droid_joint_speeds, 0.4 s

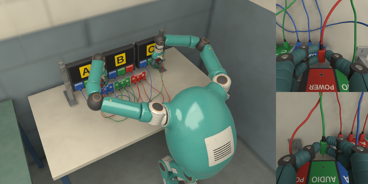R joints 126 49 -69 92 97 -98 -20, 531 -48 990, 13 0 -99, -4 100 0, 7, tips 0 -10 145, 12 15 147, -12 14 146. L joints 120 92 -77 94 102 -94 -61, 534 379 989, 11 1 -99, 3 100 2, 8, tips 0 12 145, 12 -13 146, -12 -13 146. Torso joints 372. Base. Camera -629 710 2087, 63 -33 -70, -48 -88 -2

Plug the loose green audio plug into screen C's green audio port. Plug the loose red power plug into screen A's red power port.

[0.00, -0.05, 0.00, -0.17, -0.01, -0.02, -0.21, 1.00, 0.000, 0.000, 0.000, 0.000, 0.000, 0.000, 0.000, 0.000, 0.000, -0.02, -0.08, 0.01, -0.16, 0.00, 0.01, -0.12, 1.00, 0.000, 0.000, 0.000, 0.000, 0.000, 0.000, 0.000, 0.000, 0.000, 0.000, 0.000, 0.000, 0.000]
